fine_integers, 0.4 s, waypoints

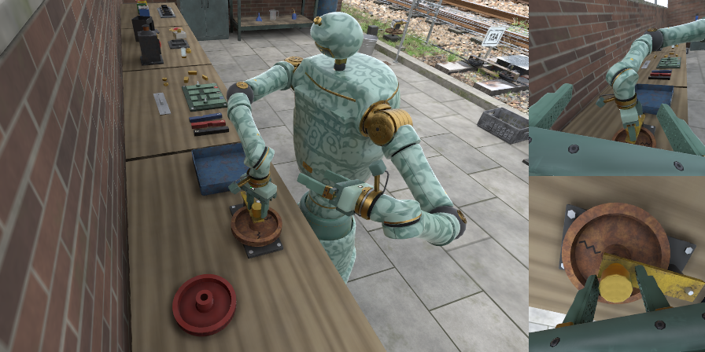R 459 127 104, 0 0 -100, 30 -95 0, 47. L 419 323 363, 24 -97 -7, -90 -20 -40, 110. Base. Camera 855 754 842, -43 -65 -63, -85 53 4
45900,12666,10419,31038,4728,-36,4684,41858,32326,36271,12580,-14778,16234,11000,0,0,0

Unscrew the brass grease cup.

45829,12692,10457,30090,-8724,-43,4684,41801,32303,36258,12601,-14772,16262,11000,10,-11,2
